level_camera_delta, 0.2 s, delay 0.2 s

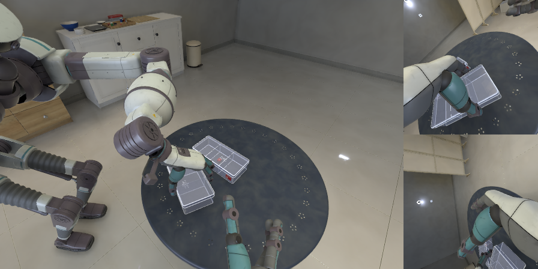R 106 398 189, 23 -19 95, 78 63 -6, 119, tips 22 -14 152, 30 129 154, 5 130 155. L -38 524 355, -1 100 -1, -92 -1 -39, 96, tips 23 0 154, 29 -117 155, 6 -116 155. Camera 1285, -1 66 75, 100 1 0

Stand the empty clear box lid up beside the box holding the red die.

R500500500500500500500t500500501i500502500m500500500 L496529500504501500485t501476501i500516501m500507500
